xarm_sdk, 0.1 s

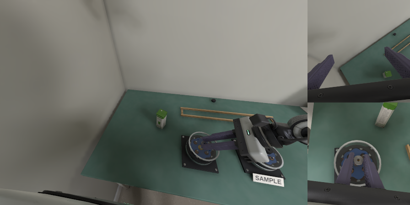R 367 -167 105, 13 62 -78, 98 -20 0, 24. L 587 183 602, 57 -31 -76, -48 -88 0, 128. Base. Camera 151 13 517, 71 11 -70, 16 -99 0
right.set_servo_cartesian([366.9, -167.2, 105.2, 179.8, -39.1, 78.5])
right.set_gripper_position(156)
left.set_servo_cartesian([586.7, 183.5, 602.0, 180.0, -40.7, -28.5])
left.set_gripper_position(850)
base.move(0.0, 0.0, 0.0)

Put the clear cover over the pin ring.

right.set_servo_cartesian([366.7, -166.8, 100.3, 179.7, -39.1, 78.5])
right.set_gripper_position(90)
left.set_servo_cartesian([586.5, 183.4, 602.0, 180.0, -40.7, -28.5])
base.move(-0.1, 0.0, 0.0)
